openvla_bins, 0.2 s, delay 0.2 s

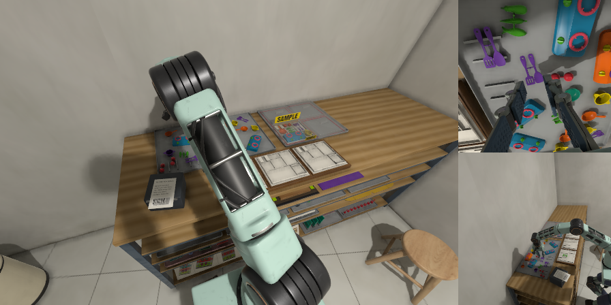R -130 -64 828, 22 61 76, -44 -63 64, 32. Base. Camera 603, 0 -71 -70

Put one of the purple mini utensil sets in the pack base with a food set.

128 138 136 128 127 127 59 128 128 128
